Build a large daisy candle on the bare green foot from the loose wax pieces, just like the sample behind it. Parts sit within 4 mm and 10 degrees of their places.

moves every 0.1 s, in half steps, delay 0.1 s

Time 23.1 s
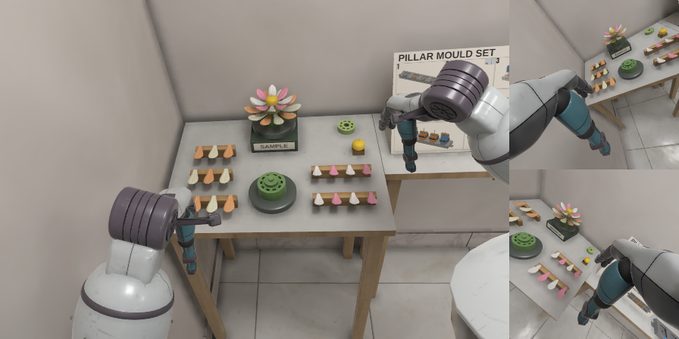C546 R564671423500600500484500599119t521486652i530630654m506630655e656676352 L446673370500600500516500401119t521513652i530370654m506370654e416697269

hold
Li499500500m500502500
Li497500500m500524498
Li494500500m500554482
Li493500499m502567454
Lm503550448
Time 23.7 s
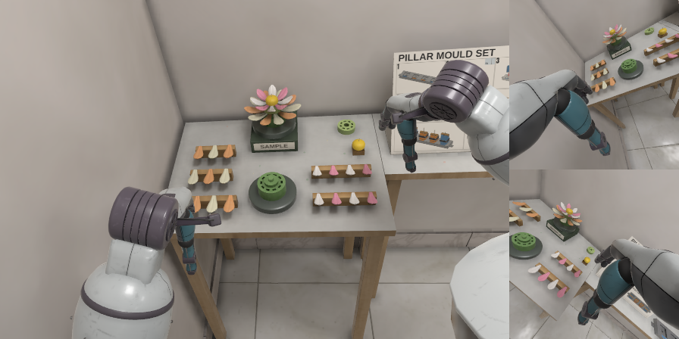C546 R564671423500600500484500599119t521486652i530630654m506630655e656676352 L446673370500600500516500401103t521514652i526371653m506410645e416697269

Lm502522462
hold
Lm500502492
Lm500501494
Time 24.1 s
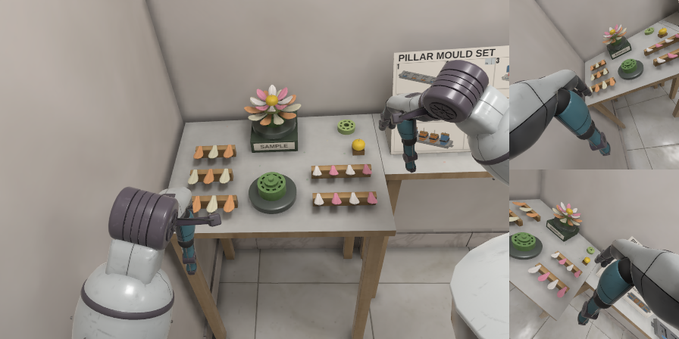C546 R564671423500600500484500599119t521486652i530630654m506630655e656676352 L446673370500600500516500401084t521514652i522375654m508445598e416697269

Ri499500500m500498500
Ri497500500m500476498
Ri494500500m501446482
Ri493500499m502433454
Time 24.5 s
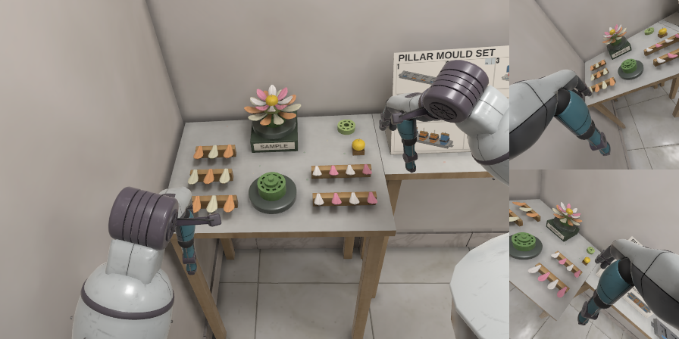C546 R564671423500600500484500599116t521486652i528629654m506616654e656676352 L446673370500600500516500401083t521514652i522375654m508446593e416697269

Rm502450448
Rm502478462
hold
Rm501498492
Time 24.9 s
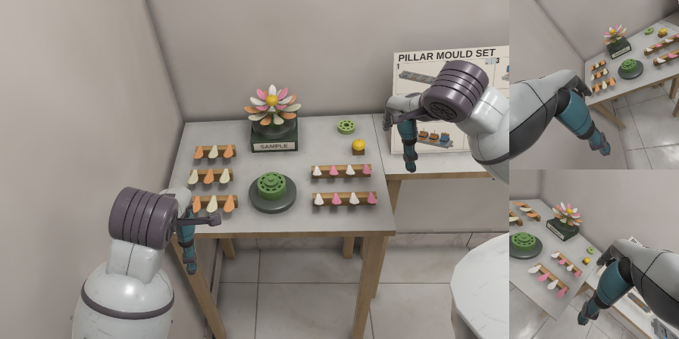C546 R564671423500600500484500599084t521486652i522626654m508555600e656676352 L446673370500600500516500401083t521514652i522375654m508446593e416697269

Rm500499494 Li499501500
Lt500497501i499504500
Lt500493501i500507500
Lt500490501i500507499
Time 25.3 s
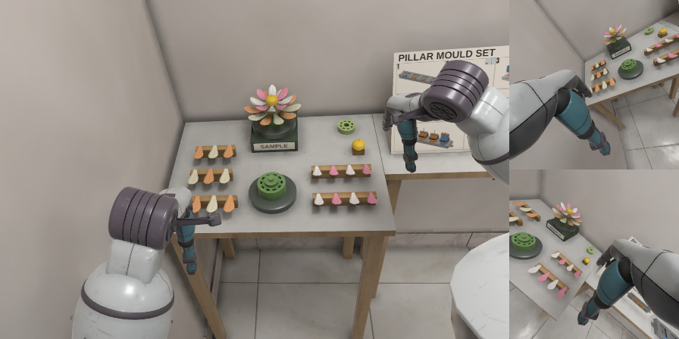C546 R564671423500600500484500599083t521486652i522625654m508554593e656676352 L446673370500600500516500401079t522513652i521381656m508446593e416697269

Lt500489501i500507499
Lt500490500i500507499
Lt500489500i500508500
Lt500489500i500510496
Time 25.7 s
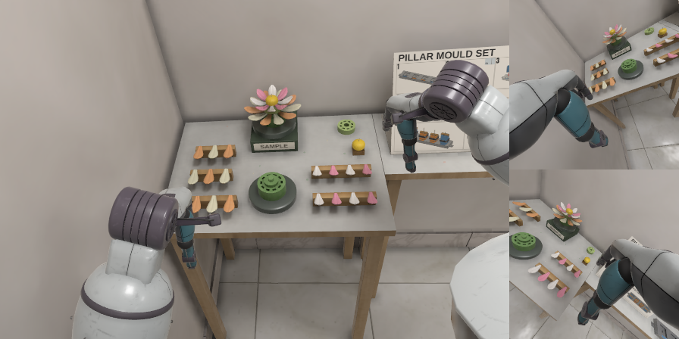C546 R564671423500600500484500599083t521486652i522625654m508554593e656676352 L446673370500600500516500401061t522499653i522389655m508446593e416697269

Lt500490499i501511491
Lt500490493i502510485
Lt502489486i503509484
Lt502490483i502509490
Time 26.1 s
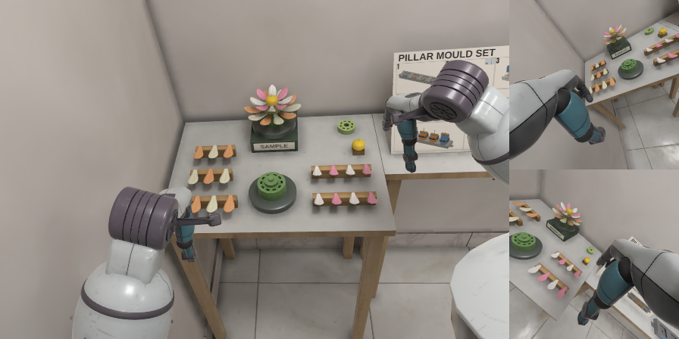C546 R564671423500600500484500599083t521486652i522625654m508554593e656676352 L446673370500600500516500401037t522483647i524406640m508446593e416697269

Lt502494487i502509496
Lt500494492i501510499
Lt500492497i501510500
Lt500490499i500505500
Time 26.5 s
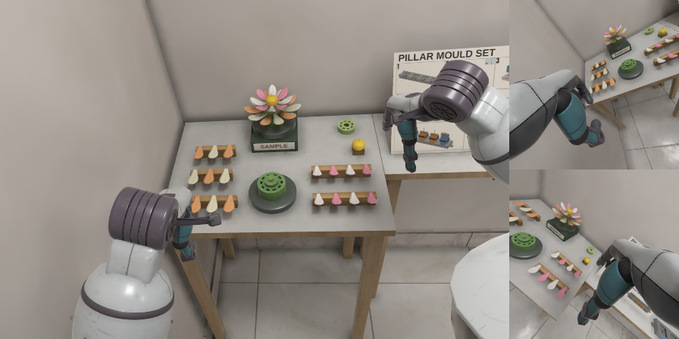C546 R564671423500600500484500599083t521486652i522625654m508554593e656676352 L446673370500600500516500401024t524475634i526416635m508446593e416697269

Lt500492500i500505500
Lt500494500i500504500
Lt500493500
Lt500502499i500503499
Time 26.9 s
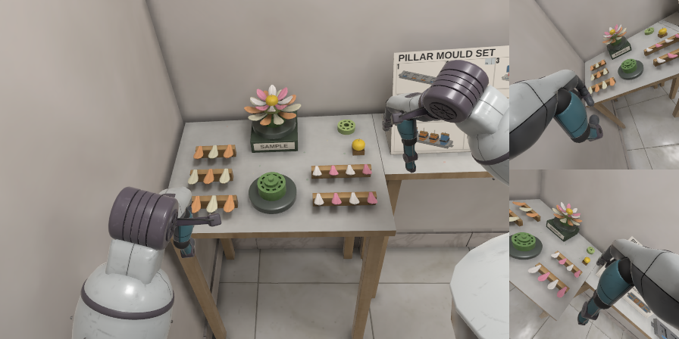C546 R564671423500600500484500599083t521486652i522625654m508554593e656676352 L446673370500600500516500401011t524465634i526422636m508446593e416697269

Lt501497497i502507496m500500497
Lt500501500i500500499m500499500
Lt500497501i500498501
Lt500499501i499497502
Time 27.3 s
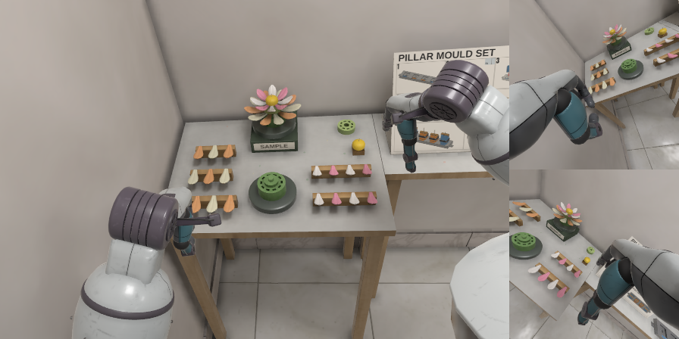C546 R564671423500600500484500599083t521486652i522625654m508554593e656676352 L446673370500600500516500401008t524463633i527424634m508446592e416697269

Lt500496498i500504499m500500499
Lt500498500i499500500m501500500
Ri499499500 Li500499500
Rt500503501i499496500 Lm500500501
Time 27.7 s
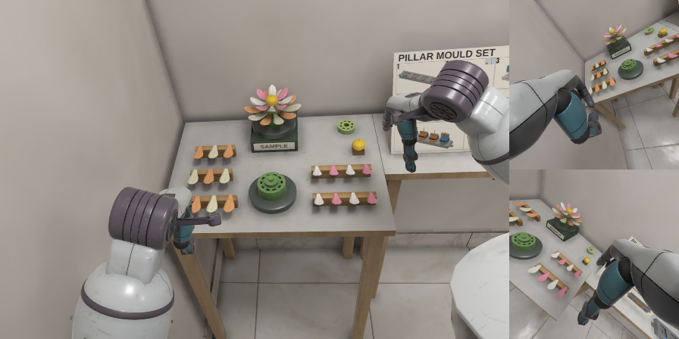C546 R564671423500600500484500599083t521486652i522625654m508554593e656676352 L446673370500600500516500401005t524461633i527425635m509445592e416697269

R500498500t500507501i500493500
Rt500510501i500493499
R500498500t500511501i500493499
R500498500t500510500i500493499
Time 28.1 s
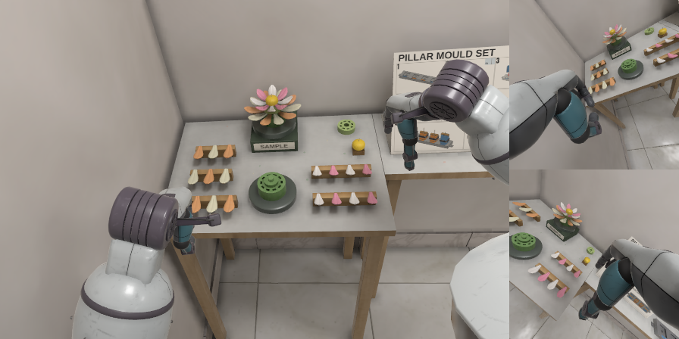C546 R564671423500600500484500599067t522496653i522614655m508554593e656675352 L446673370500600500516500401006t524461634i527423635m508446593e416697269

Rt500511500i500492500
Rt500511500i500495500
Rt500510500i500495500
Rt500504500i500496500
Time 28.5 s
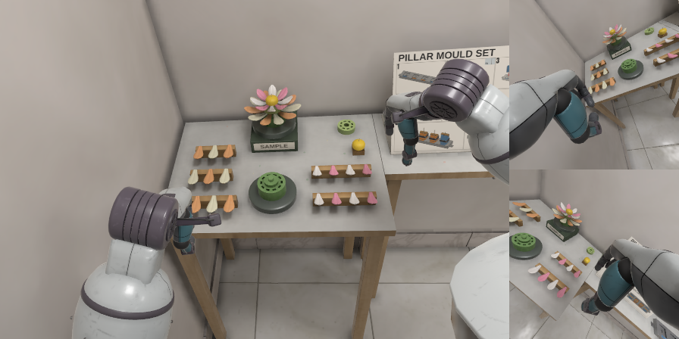C546 R564671423500600500484500599052t522508653i522607655m508554593e656675352 L446673370500600500516500401006t524461634i527423635m508446593e416697269

Rt500503500
Rt500502500i500497500
Rt499500500i500499500 B501499500
Rt500501500i500498500 B504495501
Ri500501500 B509489503
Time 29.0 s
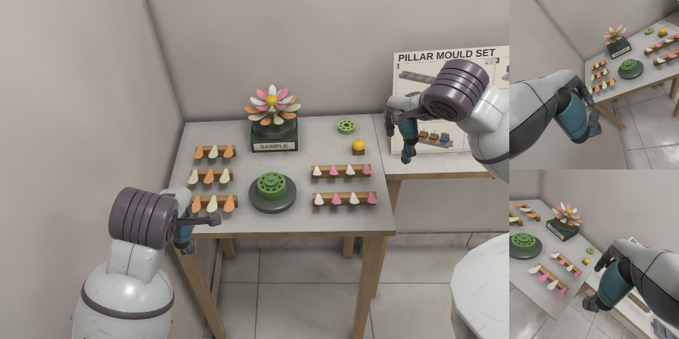C546 R564671423500600500484500599046t521512653i522603655m508554593e657675353 L446673370500600500516500401006t524461634i527423635m508446593e417697269

B514483505
B518478506
B521474507
B524471508
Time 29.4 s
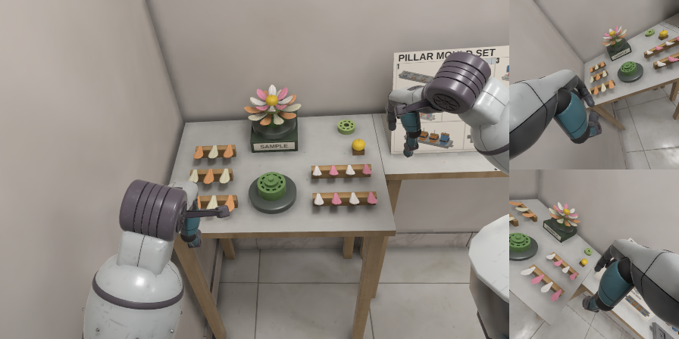C546 R568671431500600500483500599046t522512653i522603655m508554593e662675363 L451673376500600500518500402006t524461634i527423635m508446593e424697275

B526468509
B528465510
B529464510
B529464510
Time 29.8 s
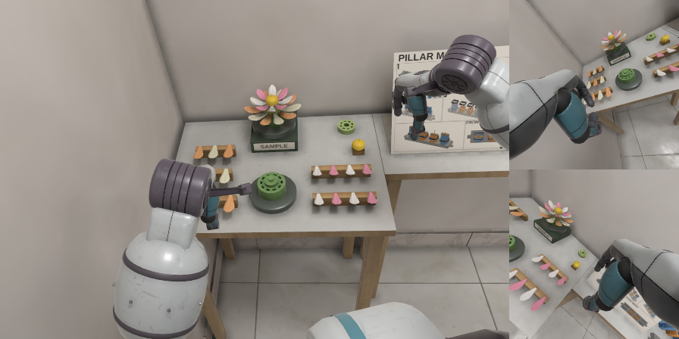C546 R574670443500600500480500598046t522512653i522603655m508554593e669675376 L458673386500600500520500402006t524461634i527423635m508446593e433697283

B529464509
B528465509
B527467509
B525470509
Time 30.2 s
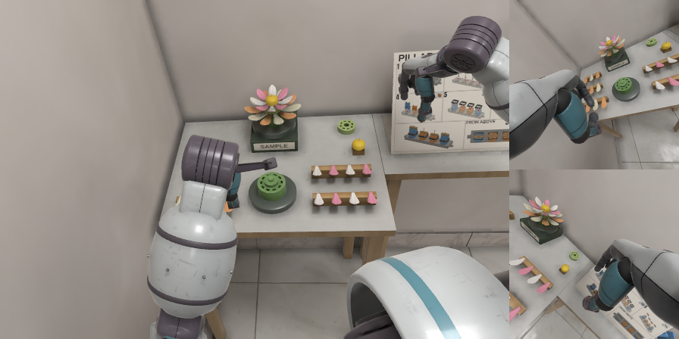C546 R583671459500600500478500597046t522512653i522603655m508554593e679675394 L468673398500600500523500403006t524461634i527423635m508445593e445697295

B522474507
B518478506
B514483505
B509488504
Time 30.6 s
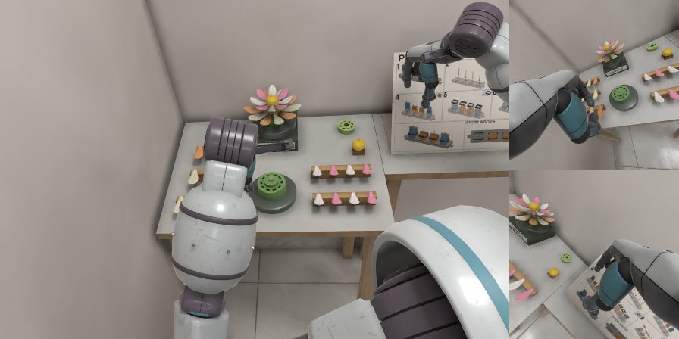C546 R588671471500600499475501597046t522512653i522603655m508554593e686675408 L475674408500600500525500403006t524461634i527423635m508445593e454697304

B505494502
hold
hold
hold
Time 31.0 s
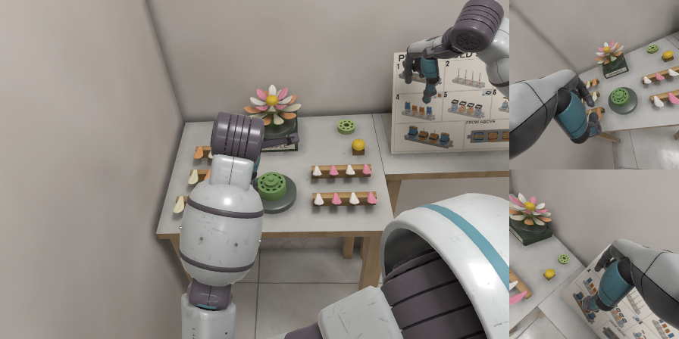C546 R589671474500600500475500597046t522512653i522603655m508554593e687675412 L476673410500600500526500403006t524461634i527423635m508445593e456697306

hold
hold
L510502525506504508500e475476492
L517506549513510515500e468468496
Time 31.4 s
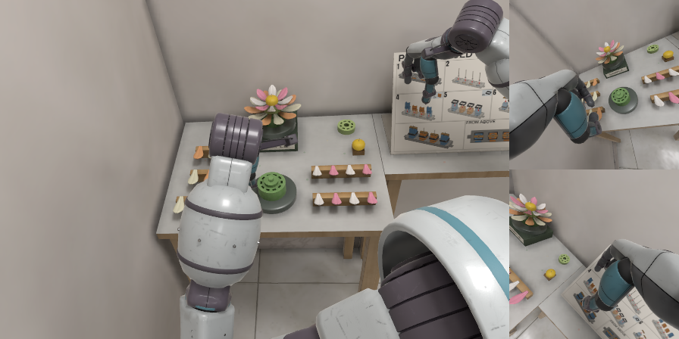C546 R589671474500600500475500597046t522512653i522603655m508554593e687675412 L476673410500600500526500403006t524461634i527423635m508445593e456697306

L525510568519516523500
L537512585524522529500
L551510601529528534500
L560508607533532541500
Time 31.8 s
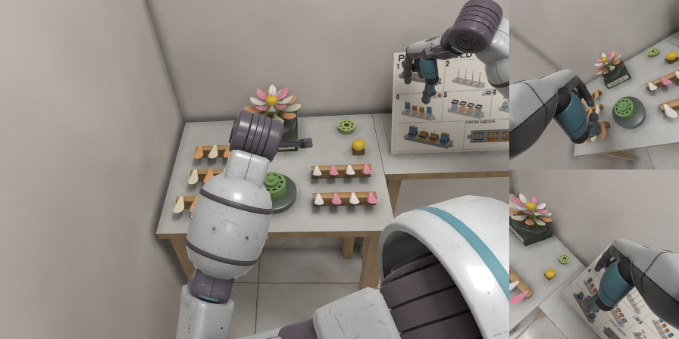C546 R589671474500600500475500597046t522512653i522603655m508554593e687675412 L480675424484598513514515402006t524461634i527423635m508445593e453693309

L567508605534536545500
L569506597536540548500
L571506589535542552500
L572508584532542553500
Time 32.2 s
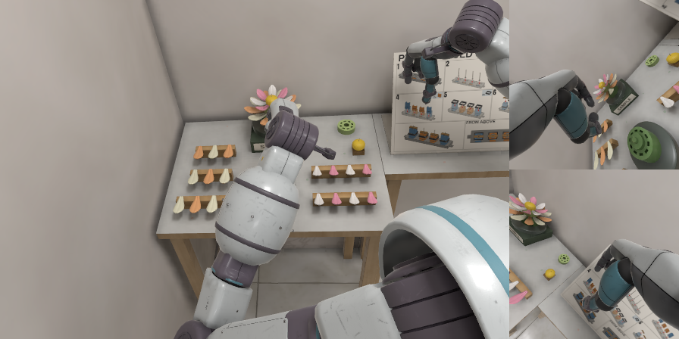C546 R589671474500600500475500597046t522512653i522603655m508554593e687675412 L494676451458580544476536410006t524461634i527423635m508445593e457696319

L573510580532544555500
L575510574531546557500
L573514565529548559500
L568514558529548559500
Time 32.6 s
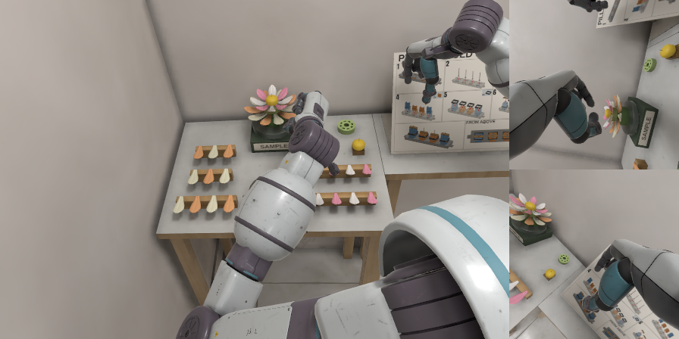C546 R589671474500600500475500597046t522512653i522603655m508554593e687675412 L510676469449548572435533432006t524461634i527423635m508445593e457694325

L564518551529550559500
L561520546529550559500
L552520540528550560500
L546520532528550560500
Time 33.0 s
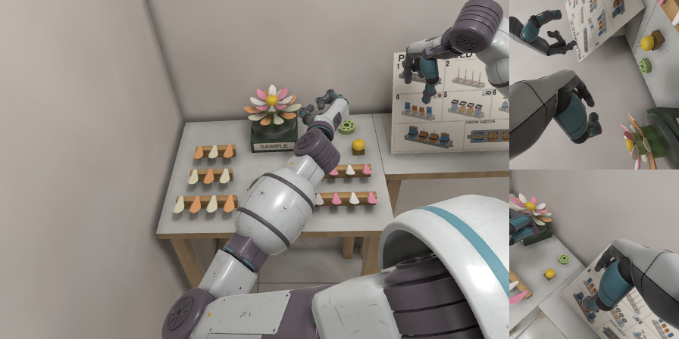C546 R589671474500600500475500597046t522512653i522603655m508554593e687675412 L522678479462515591409512460006t524461634i527423635m508445593e453688329

L534518523528550560500
L523516516526548562500
L510512511526548562500
L499512506526550562500
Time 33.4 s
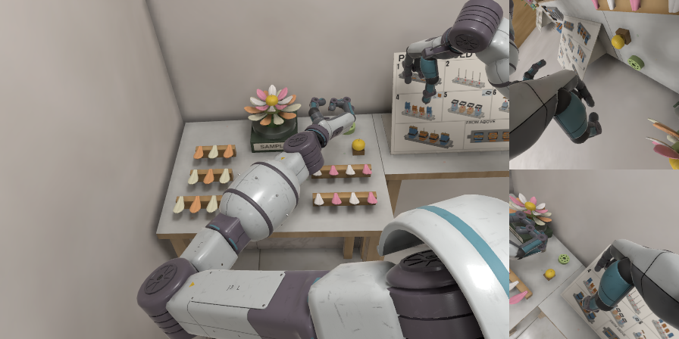C546 R589671474500600500475500597046t522512653i522603655m508554593e687675412 L532680485495485599404473491006t524461634i527423635m508445593e444671337

L490512498524550561500e463382540
L481510493520552562500e471386536
L473510485517554566500e475384533
L464510479514554567500e480382532
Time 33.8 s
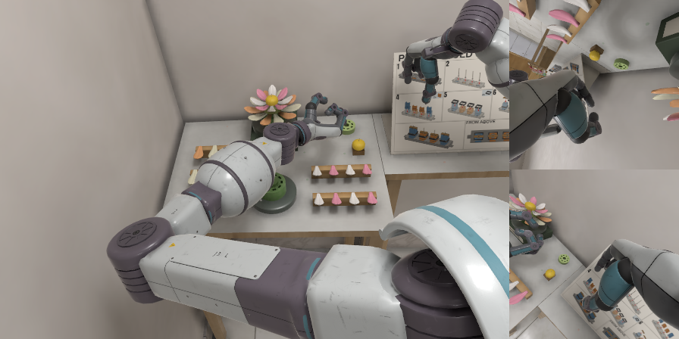C546 R589671474500600500475500597046t522512653i522603655m508554593e687675412 L532683483545476586432428516006t524461634i527423635m508445593e435643346

L446514470510554570500
L427518463505552573500
L403516460500550576500
L387518456495548579500
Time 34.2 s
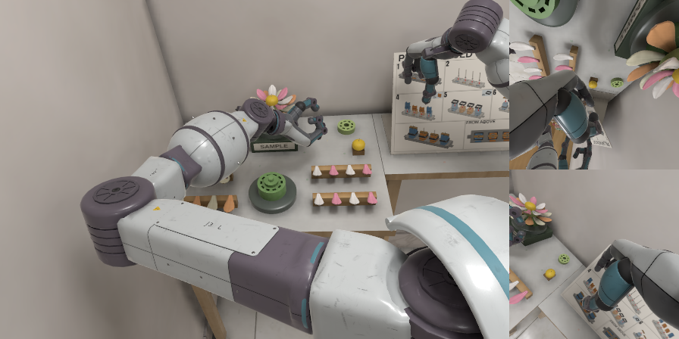C546 R589671474500600500475500597046t522512653i522603655m508554593e687675412 L524686476577499564477406525006t524461634i527423635m508445593e432626349

L376516459495546581500e502404511
L374514467492544583500e510410519
L372508485492542584500e521418532
L372504502493540587500e530426544
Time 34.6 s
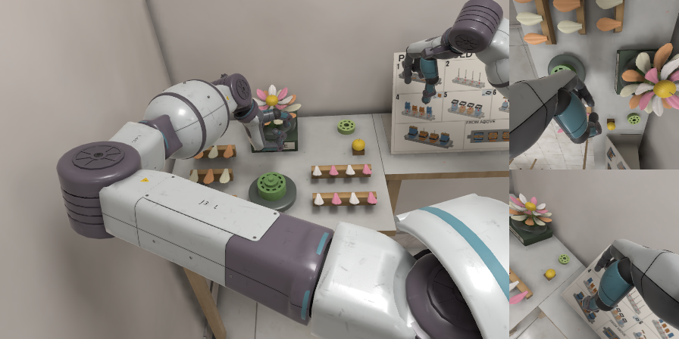C546 R589671474500600500475500597046t522512653i522603655m508554593e687676412 L499692466581547536540412525006t524461634i527423635m508445593e432607349

L374504517491540586500e540434555
L377506523489538586500e548446565
L378502528490534582500e540474555
L380502526490528574500e530498544
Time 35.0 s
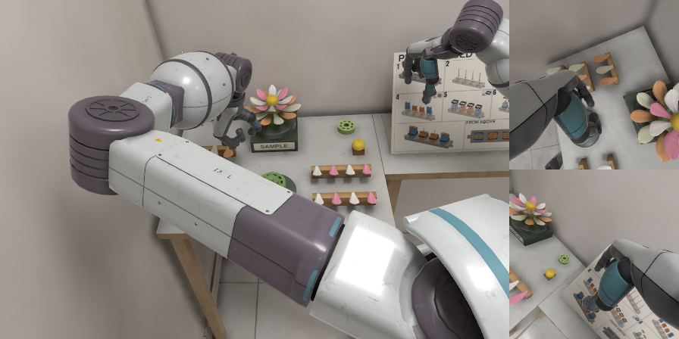C546 R589671474500600500475500597046t522512653i522603655m508554593e687675412 L467695467539591510591460508006t524461634i527423635m508445593e440594362

L396502520489522561500e521514532
L420498515492518548500e515514522
L454496509497510528500e509506513
L485498502499502512500e504502507
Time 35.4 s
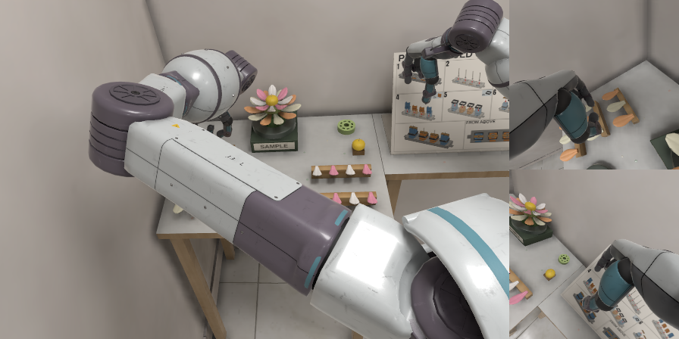C546 R589671474500600500475500597046t522512653i522603655m508554593e687675412 L447696470505600501600495495006t524461634i527423635m508445593e443596366

hold
hold
L498498501
hold
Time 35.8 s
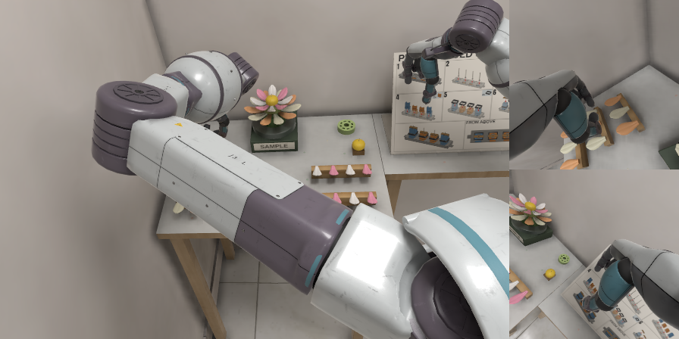C546 R589671474500600500475500597046t522512653i522603655m508554593e687675412 L445695471500600500600500494006t524461634i527423635m508445593e444596367

hold
hold
L494510509
L485524519502500500500
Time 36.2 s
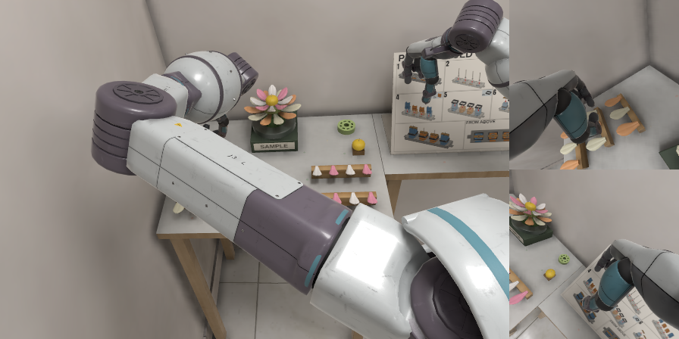C546 R589671474500600500475500597046t522512653i522603655m508554593e687675412 L444696471500600500600500494006t524461634i527423635m508445593e444596367

L471544534
L459558548504500499500
L454566555506500499500
L457566551
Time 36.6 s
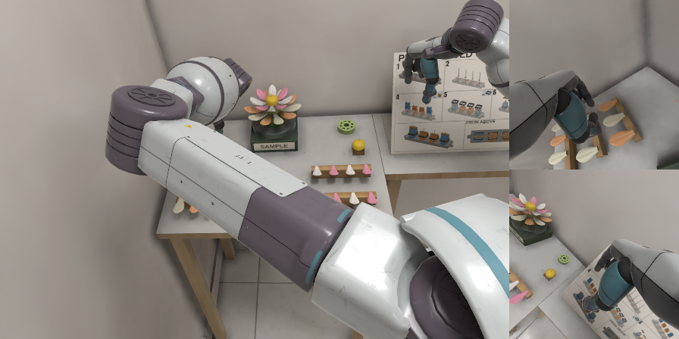C546 R589671474500600500475500597046t522512653i522603655m508554593e687675412 L439704477500600501600500494006t524461634i527423635m508445593e447602372

L466556539506500501500
L477544527
L486530517506502501500
L492518508
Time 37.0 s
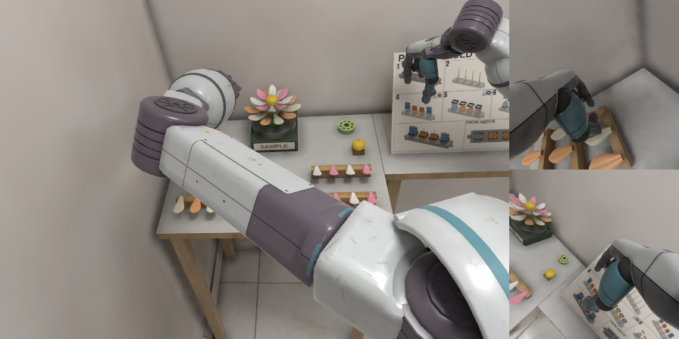C546 R589671474500600500475500597046t522512653i522603655m508554593e687675412 L431717487501600504600500494006t524461634i527423635m508445593e453614379

L497508503
L500502502
hold
hold
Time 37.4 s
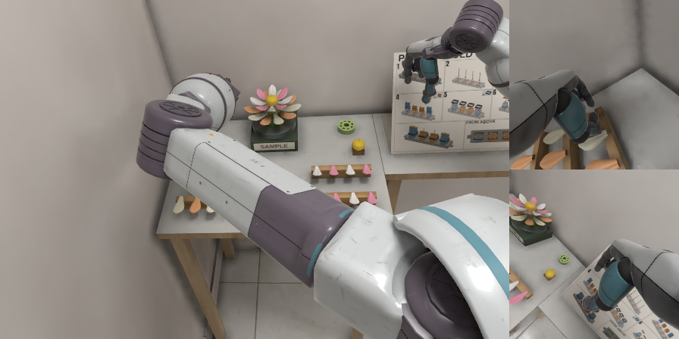C546 R589671474500600500475500597046t522512653i522603655m508554593e687675412 L430719488500600505600500493006t524461634i527423635m508445593e453614379

hold
L500504500
L500508500
L500512500
L502514500
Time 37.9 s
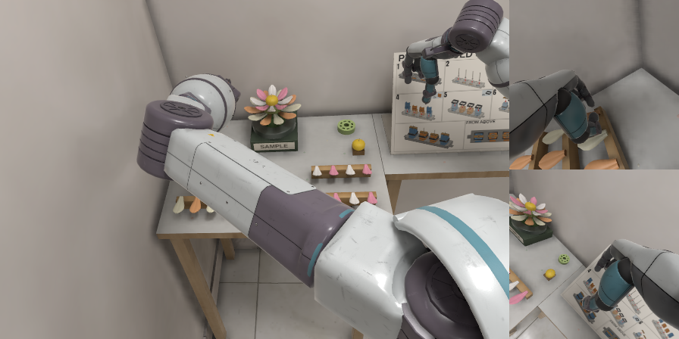C546 R589671474500600500475500597046t522512653i522603655m508554593e687675412 L430719488500600505600500494006t524461634i527423635m508445593e453615379

L502516500
L502514500
L500508500
L500504500
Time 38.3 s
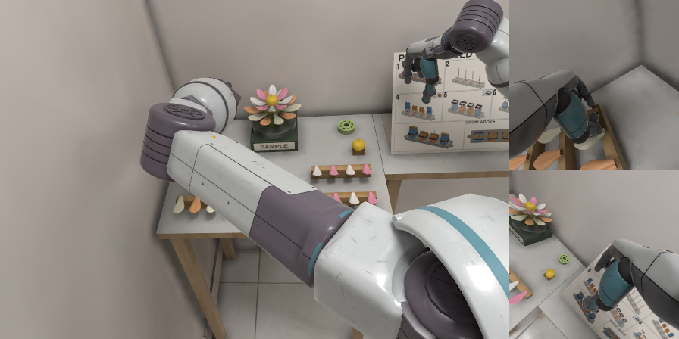C546 R589671474500600500475500597046t522512653i522603655m508554593e687675412 L430723488500600505600500494006t524461634i527423635m508445593e454617380

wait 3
L500504500
hold
L500504500t500499500
hold
Li500500501
hold
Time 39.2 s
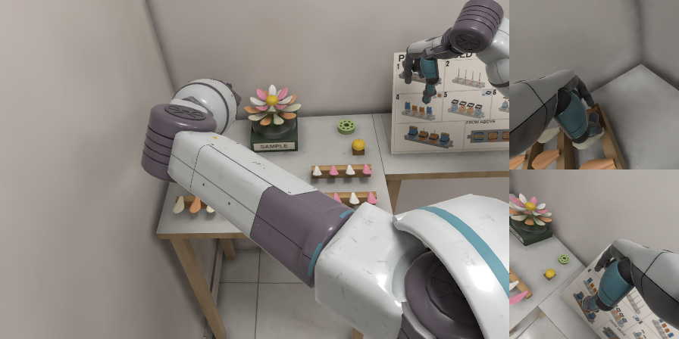C546 R589671474500600500475500597046t522512653i522603655m508554593e687675412 L430723488500600505600500494006t524460633i527424635m508445593e454617380

hold
Lt500496500i500503501
Lt500495500i500505500
hold
Lt500501500i501505500
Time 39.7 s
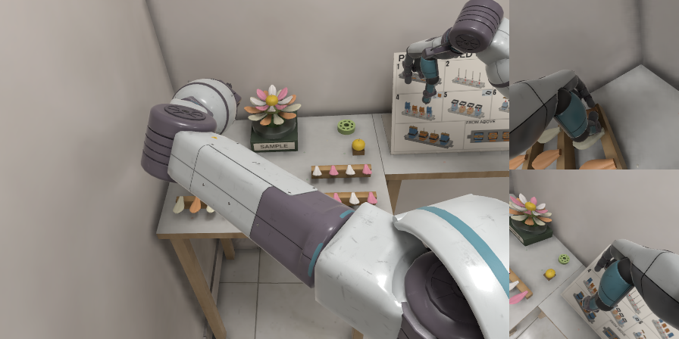C546 R589671474500600500475500597046t522512653i522603655m508554593e687675412 L430723488500600505600500494001t524458634i527427636m508445593e454617380

Lt500500499i500502499
Lt501497498i501504498m500500497
Lt501493497i501505497m500501496
hold
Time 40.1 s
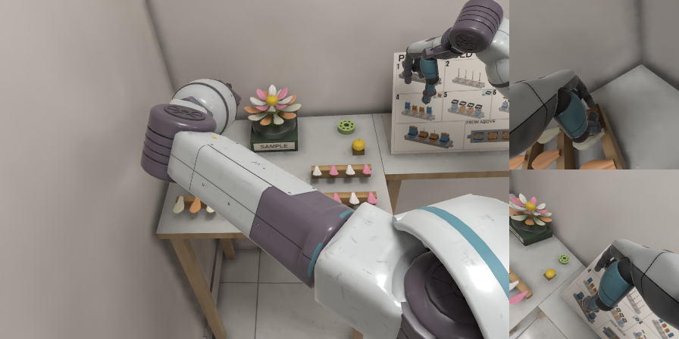C546 R589671474500600500475500597046t522512653i522603655m508554593e687675412 L430723488500600505600500494001t524458633i527428635m508445591e454617380

Lt501492497i501506497m500500496
L500502500m500500496
L500494500t500493497m500500496
L500484500500498500500m500500496
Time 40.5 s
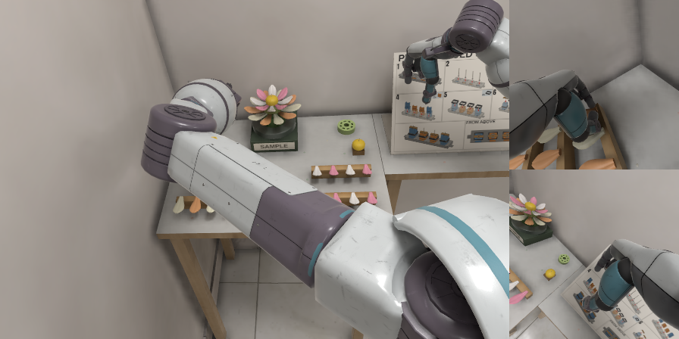C546 R589671474500600500475500597046t522512653i522603655m508554593e687675412 L430723488500600505600500493000t525457633i527428635m508446586e454617379

L503472497500492500500
L510466492500480500500i501507497m500500496
L520472486500462498500e517486516
L531480481500444498500m500499497e530496528
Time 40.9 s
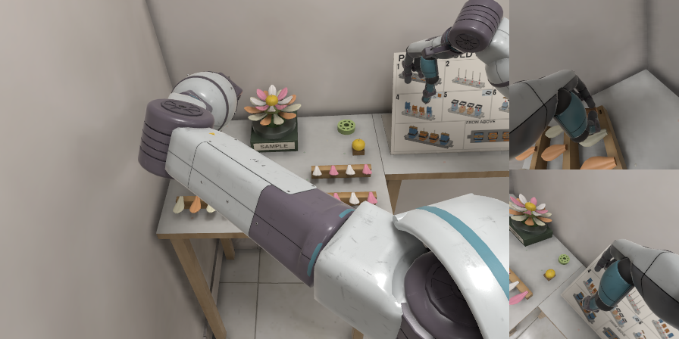C546 R589670474500600500475500597046t522512653i522603655m508554593e687675412 L432717487500600506600500504000t524457633i527428635m508446582e453614379

L539486475500430498500e536506531
L542486473501422496500e539514534
L543490469501418496500t502493497m500499499
L543488469500418498500
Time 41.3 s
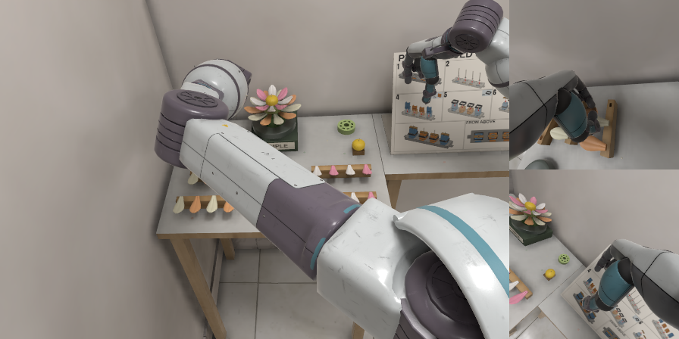C546 R589671474500600500475500597046t522512653i522603655m508554593e687675412 L441713481499600509580495560000t524457633i527429635m508445580e461615386

L543490469500418498500
L544490472502418499500
L544490470502418500500
L544488470502418500500
